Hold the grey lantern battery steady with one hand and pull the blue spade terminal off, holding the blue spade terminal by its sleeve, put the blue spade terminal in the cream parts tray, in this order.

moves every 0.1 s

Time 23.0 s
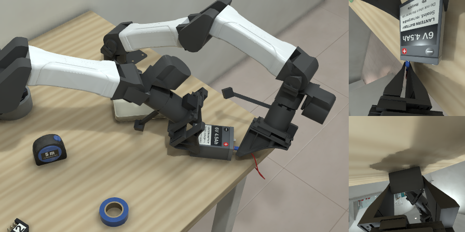C546 R532720448578562495511495599070 L556718437462574445519564574008

hold
hold
hold
hold
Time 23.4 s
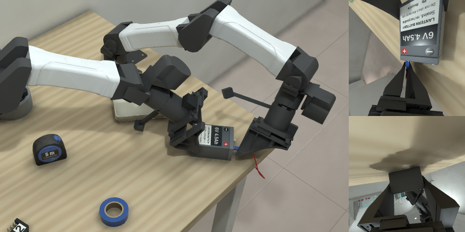C546 R533719448579561494511495599070 L556718437461574445519564574008

hold
hold
L502501500500499499514
hold
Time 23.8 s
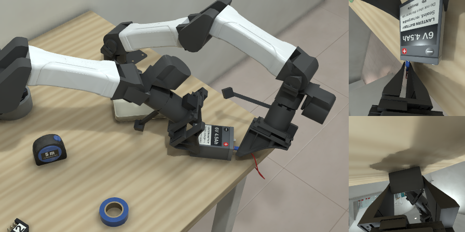C546 R533719448579561494511495599070 L556718437461574445519564574021

hold
L502500501
hold
L505498501501497498500
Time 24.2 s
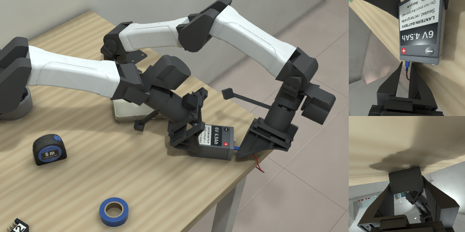C546 R533719448579561494511495599070 L556718437461574445519565574022

L508497501502494497500
L510496502502492497500
L510493504503491497500
L511488504502491496500
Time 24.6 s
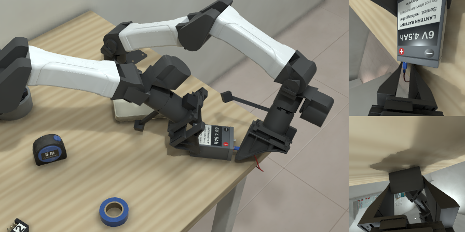C546 R533719448579561494511495599070 L556721437462575446515563576022

L511486504502492496500
L509487504502492497500
L507489503502492498500
L505491504502492499500
